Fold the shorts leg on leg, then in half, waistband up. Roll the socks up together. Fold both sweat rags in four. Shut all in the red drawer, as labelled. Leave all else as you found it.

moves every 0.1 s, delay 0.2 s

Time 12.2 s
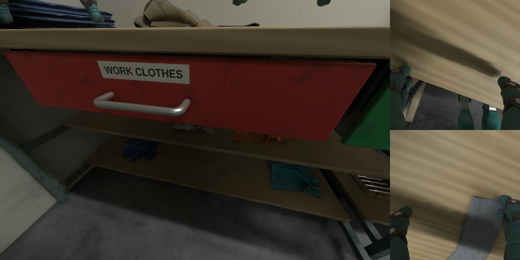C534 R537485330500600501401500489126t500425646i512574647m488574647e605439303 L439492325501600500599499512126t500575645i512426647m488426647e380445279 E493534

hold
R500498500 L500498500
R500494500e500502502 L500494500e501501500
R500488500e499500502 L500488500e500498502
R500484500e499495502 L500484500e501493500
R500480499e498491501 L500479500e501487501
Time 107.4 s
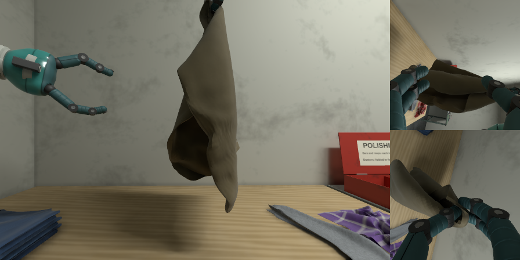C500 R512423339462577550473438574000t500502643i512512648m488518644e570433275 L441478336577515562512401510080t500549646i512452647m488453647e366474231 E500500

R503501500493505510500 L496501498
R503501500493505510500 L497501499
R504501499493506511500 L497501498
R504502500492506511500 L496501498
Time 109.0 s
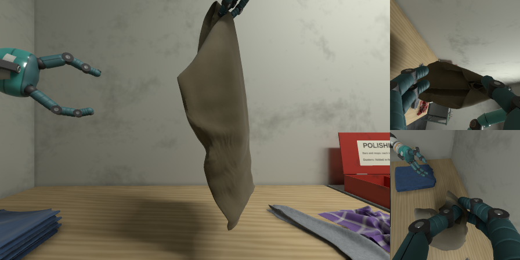C500 R517426339431563535528479593000t500502643i512512648m488518644e585447279 L435479333577515562512401510080t500549646i512452647m488453647e364474226 E500500

R503502500493505510500e512509499 L497501499
R502502499494504508500 L498501499
R502501499496503506500 L498500499
hold
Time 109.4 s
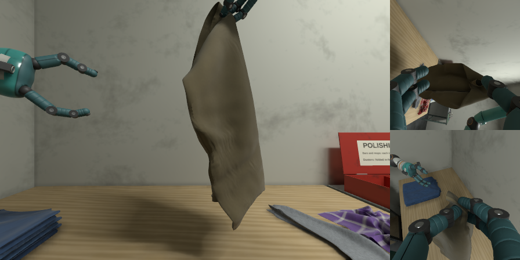C500 R518427339424555534538494592000t500502643i512512648m488518644e589452280 L434480332577515562512401510080t500549646i512452647m488453647e364474225 E500500

Rt500525482
hold
hold
hold
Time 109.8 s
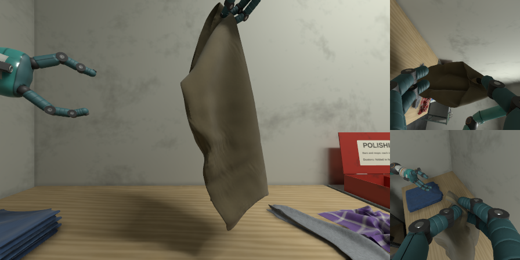C500 R519427338422552535540500591000t500502643i512512648m488518644e591454280 L433479332577515562512401510080t500549646i512452647m488453647e364474225 E500500

hold
hold
hold
hold
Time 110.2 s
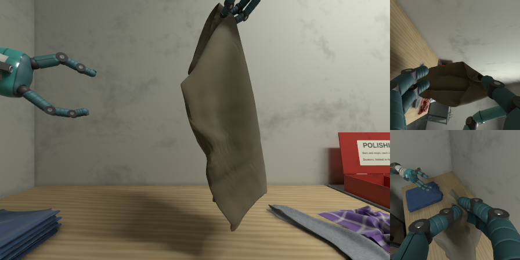C500 R519427338422552534540500592000t500502643i512512648m488518644e591454280 L433480332577515562512401510080t500549646i512452647m488453647e364474225 E500500

hold
hold
hold
hold
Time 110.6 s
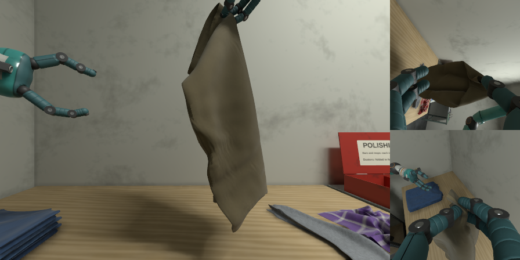C500 R519427338422553534540500592000t500502643i512512648m488518644e591454280 L433480332577515562512401510080t500549646i512452647m488453647e364474225 E500500

hold
hold
hold
hold
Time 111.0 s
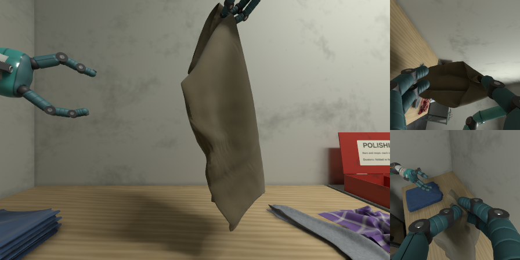C500 R519427338422553534540500592000t500502643i512512648m488518644e591454280 L433480332577515562512401510080t500549646i512452647m488453647e364474225 E500500

hold
hold
hold
hold
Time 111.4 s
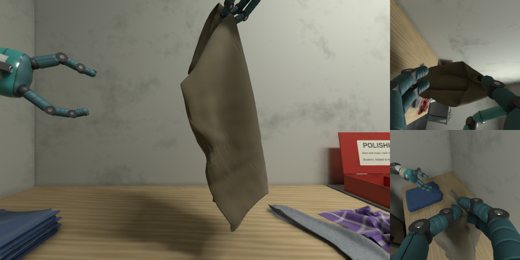C500 R519427338422553534540500592000t500502643i512512648m488518644e591454280 L433480332577515562512401510080t500549646i512452647m488453647e364474225 E500500

L504501500501502498500t500498500i500501500m500501500
L510501501502504495500t500495500i500504500m500504500
L516502503503506492500
L519502504503508490500i500504500e505527519
L521504504503509489500t500494500i500505500m500505500
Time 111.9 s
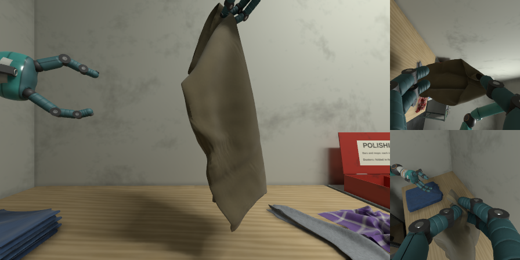C500 R519427338422553534540500592000t500502643i512512648m488518644e591454280 L436480332580510559507401507075t500547646i512454647m488454647e364477226 E500500

L522503504504509489500t500499500i500501500m500501500
L522503504504508489500t500494499i500506499m500506499
L522503504504508490500t500502500i500499500m500499500
L522503504503508490500
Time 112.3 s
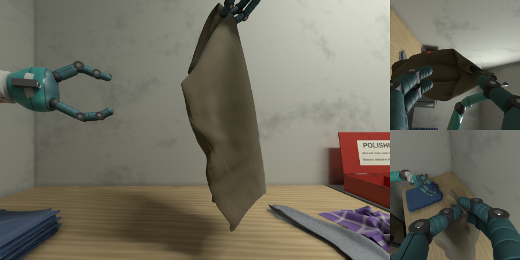C500 R519427338422553534540500592000t500502643i512512648m488518644e591454280 L445481334587493549492400502067t500542646i512458647m488458647e367490235 E500500

L522503504503509489500i500497500
L523503504504509489500
L523503504504508489500
L522502504503508489500
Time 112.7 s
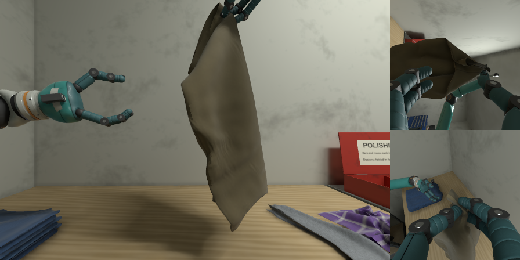C500 R519427338422553535540499592000t500502643i512512648m488518644e591454280 L455482336590477536476403499069t500544646i512457647m488458647e374504244 E500500

L522503504503509490500
L522503504504509490500
L523503505504508489500
L522503505503508489500
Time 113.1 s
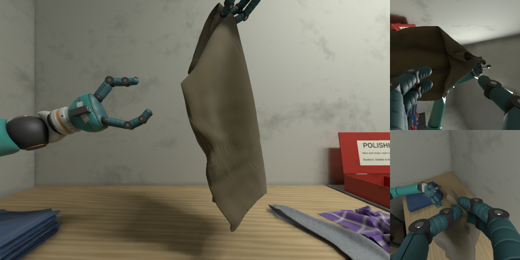C500 R519427338422553535540499592000t500502643i512512648m488518644e591454280 L465482337589461523461408497070t500544646i512457647m488457647e385516254 E500500

L522502504503508490500
L518502503503507492500
L513502502502505494500
L507501501
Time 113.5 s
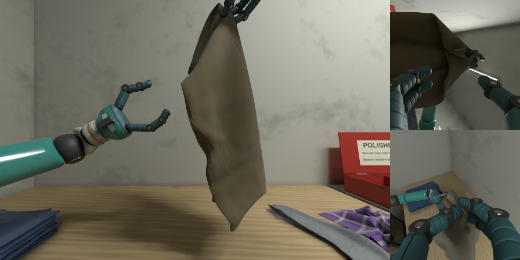C500 R519427338422553535540499592000t500502643i512512648m488518644e591454280 L474483339584446510446416498070t500544646i512457647m488457647e400523262 E500500

hold
R500499499 L499500499500500500500
hold
hold
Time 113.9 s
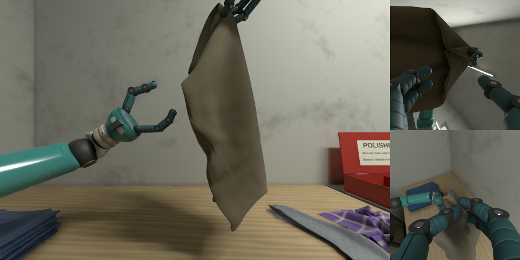C500 R519427338422553534540499592000t500502643i512512648m488518644e591454280 L477483340582443506443418499070t500544646i512457647m488457647e405524265 E500500

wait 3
L503498500
L506496500
L510493500
L513492500e503496504
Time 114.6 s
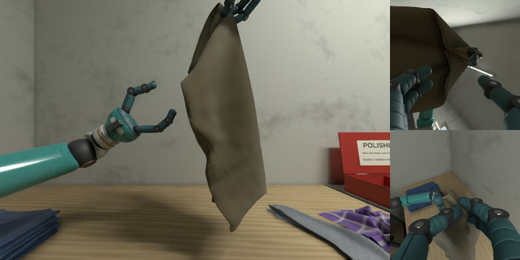C500 R519427338422553534540500592000t500502643i512512648m488518644e591454280 L477483340582443506443418499070t500544646i512457647m488457647e405524265 E500500

L514491499e503496505
L514491500e504497504
L514492500
L514491500
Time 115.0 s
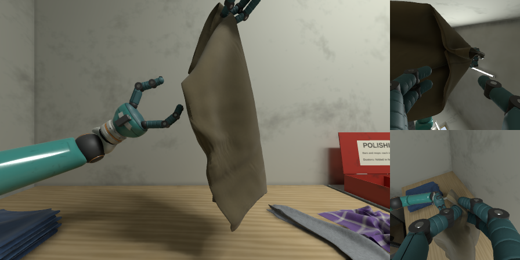C500 R519427338422552534540500592000t500502643i512512648m488518644e591454280 L482480340582443506443418499070t500544646i512457647m488457647e407523267 E500500

L514491499
L514491499
L513491500
L513492500
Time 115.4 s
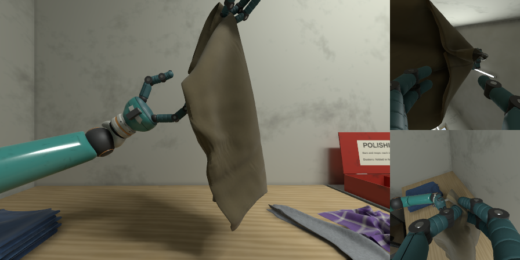C500 R519427338422553534540499592000t500502643i512512648m488518644e591454280 L488476340582443506443418499070t500544646i512457647m488457647e409522269 E500500

L514492499
L514491500
L514491500
L514492500
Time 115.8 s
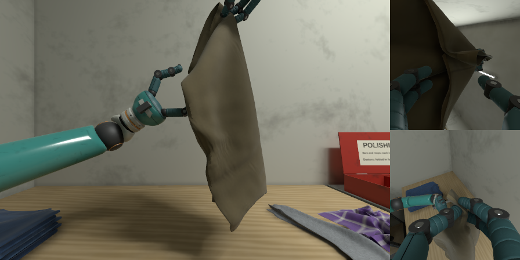C500 R519427338422553534540500592000t500502643i512512648m488518644e591454280 L494473340582443506443418499070t500544646i512457647m488457647e412521271 E500500

L514491499
L513491499
L513491500
L513492500
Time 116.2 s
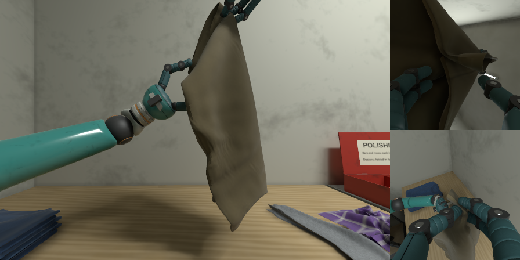C500 R519427338422553534540500592000t500502643i512512648m488518644e591454280 L500469340582443506443418499070t500544646i512457647m488457647e416519274 E500500

L511493500
L508495500
hold
hold
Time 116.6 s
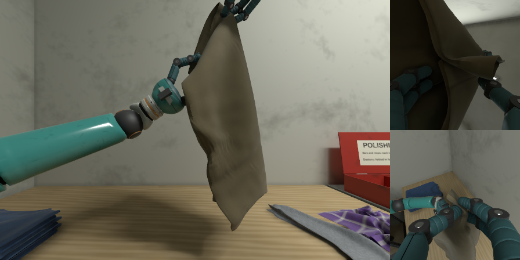C500 R519427338422553534540500592000t500502643i512512648m488518644e591454280 L506465340582443506443418499070t500544646i512457647m488457647e419518275 E500500

L500500499
hold
L500500500
hold
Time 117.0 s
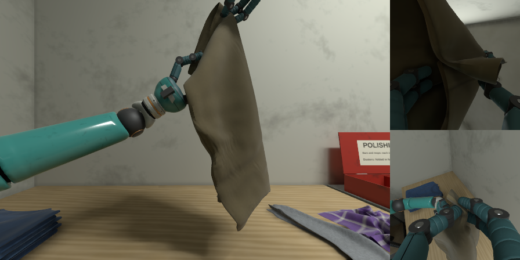C500 R519427338422553534540500592000t500502643i512512648m488518644e591454280 L507465340582443506443418499070t500544646i512457647m488457647e420517276 E500500

hold
hold
hold
hold
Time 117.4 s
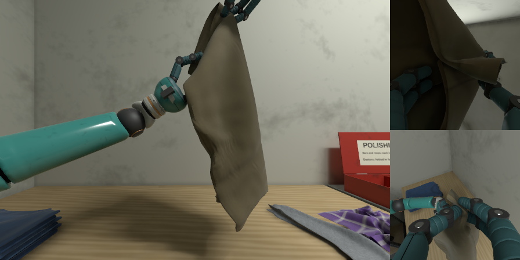C500 R519427338422553534540500592000t500502643i512512648m488518644e591454280 L507465340582443506443418499070t500544646i512457647m488457647e420517276 E500500

hold
hold
hold
hold
hold
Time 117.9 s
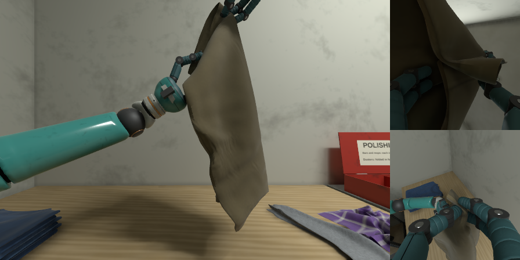C500 R519427338422553534540500592000t500502643i512512648m488518644e591454280 L507465340582443506443418499070t500544646i512457647m488457647e420517276 E500500

hold
hold
hold
hold
hold
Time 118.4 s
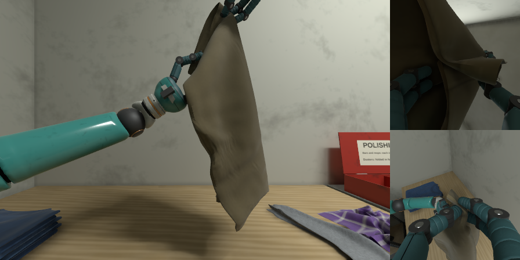C500 R519427338422553534540500592000t500502643i512512648m488518644e591454280 L507465340582443506443418499070t500544646i512457647m488457647e420517276 E500500

hold
Lt500498500i500502500m500502500
Lt500495500i500505500m500505500
hold
Lt500495500i500505500m500505500
Lt500495500i500505500m500505500
Lt500495500i500505500m500505500
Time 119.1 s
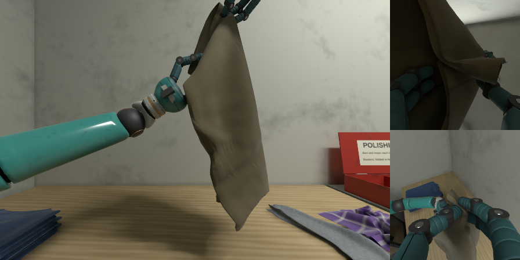C500 R519427338422553534540500592000t500502643i512512648m488518644e591454280 L507465340582443506443418499063t500540646i512460647m488461647e420517276 E500500

Lt500495500i500505500m500505500
Lt500495500i500505500m500505500
Lt500495500i500505500m500505500
Lt500495500i500505500m500505500
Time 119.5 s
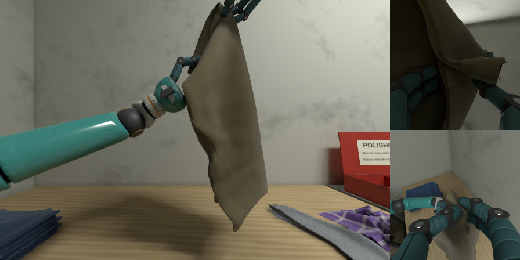C500 R519427338422553534540500592000t500502643i512512648m488518644e591454280 L507465340582443506443418499052t500535646i512466647m488466647e420517276 E500500

Lt500495500i500505500m500506500
Lt500494500i500505500m500506500
Lt500494500i500505500m500506500
Lt500494500i500505500m500506500
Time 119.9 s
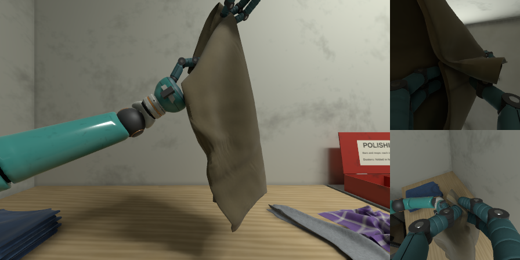C500 R519427338422553534540500592000t500502643i512512648m488518644e591454280 L507465340582443506443418499041t500529646i512471647m488472647e420517276 E500500

Lt500494500i500505500m500506500
Lt500494500i500505500m500506500
Lt500494500i500505500m500506500
Lt500494500i500505500m500506500
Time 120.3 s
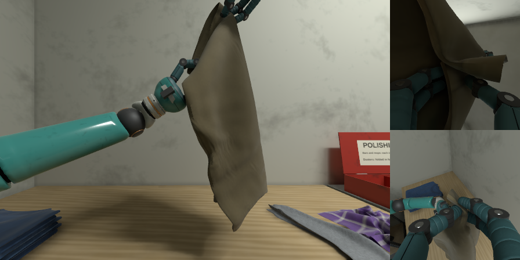C500 R519427338422553534540500592000t500502643i512512648m488518644e591454280 L507465340582443506443418499027t500522646i512477647m488479647e420517276 E500500

Lt500494500i500505500m500506500
Lt500494500i500505500m500506500
Lt500494500i500506500m500506500
Lt500494500i500506500m500506500
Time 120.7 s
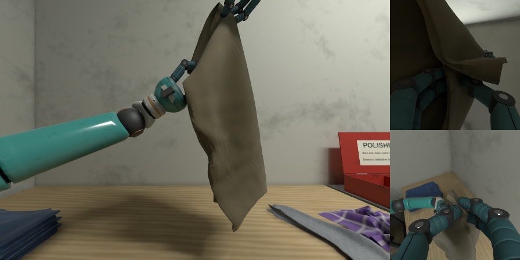C500 R519427338422553534540500592000t500502643i512512648m488518644e591454280 L507465340582443506443418499014t500515646i512482647m488485647e420517276 E500500

Lt500494500i500506500m500506500
Lt500494500i500506500m500506500
Lt500494499i500506499m500507499
Lt500495499i500507500m500508499
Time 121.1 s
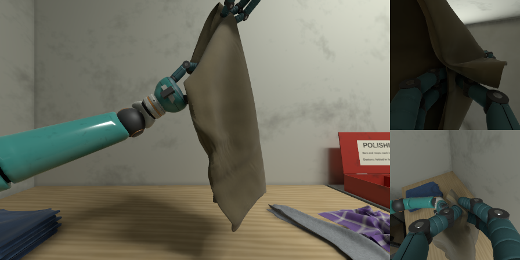C500 R519427338422553534540500592000t500502643i512512648m488518644e591454280 L507465340582443506443418499002t500509646i512488647m488492647e420517276 E500500

Lt500497498i500507499m500505498
Li500507499
Lt500492497i500505498m500508497
Lt500479490i500514493m500517492
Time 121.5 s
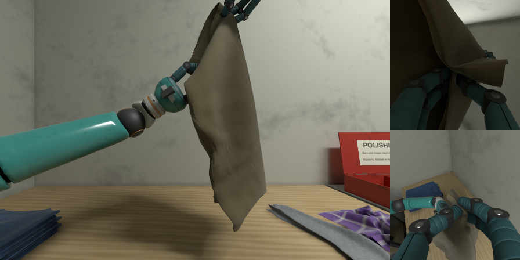C500 R519427338422553534540500592000t500502643i512512648m488518644e591454280 L507465340582443506443418499000t500509647i512492648m488493649e420517276 E500500

Lt500469481i500522487m500526486
Lt500465477i500526485m500529483
Li500525485
Lt500467477
hold
